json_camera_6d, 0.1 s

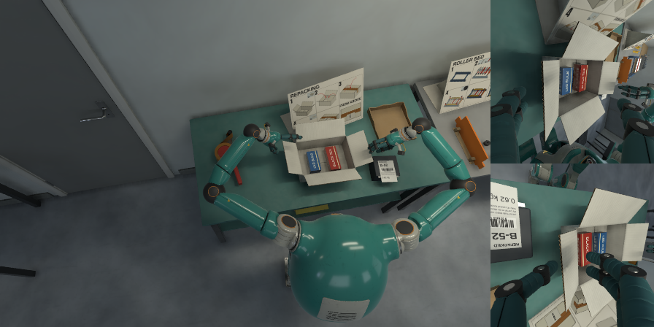R 614 -63 1529, -52 40 75, -84 -9 -53, 40, tips 0 -29 145, 12 28 147, -12 28 147. L 198 -92 1528, 73 18 66, 67 -38 -63, 126, tips 0 75 145, 12 -74 147, -12 -74 147. Base. Camera 1595, -3 -39 -92
{"right": {"position": [0.614, -0.063, 1.529], "rotation": [0.142, 0.912, -0.385, -0.842, -0.093, -0.532], "gripper": 0.040, "thumb": [0.000, -0.029, 0.145], "index": [0.012, 0.028, 0.147], "middle": [-0.012, 0.028, 0.147]}, "left": {"position": [0.198, -0.092, 1.528], "rotation": [-0.140, -0.907, 0.397, 0.673, -0.381, -0.634], "gripper": 0.126, "thumb": [0.000, 0.075, 0.145], "index": [0.012, -0.074, 0.147], "middle": [-0.012, -0.074, 0.147]}, "base": [0.000, 0.000, 0.000]}

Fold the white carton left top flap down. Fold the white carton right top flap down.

{"right": {"position": [0.606, -0.043, 1.558], "rotation": [0.129, 0.914, -0.384, -0.843, -0.103, -0.528], "gripper": 0.040, "thumb": [0.000, -0.029, 0.145], "index": [0.012, 0.028, 0.147], "middle": [-0.012, 0.027, 0.147]}, "left": {"position": [0.222, -0.087, 1.557], "rotation": [-0.130, -0.909, 0.395, 0.673, -0.373, -0.638], "gripper": 0.126, "thumb": [0.000, 0.075, 0.145], "index": [0.012, -0.074, 0.147], "middle": [-0.012, -0.074, 0.147]}, "base": [0.000, 0.000, 0.000]}
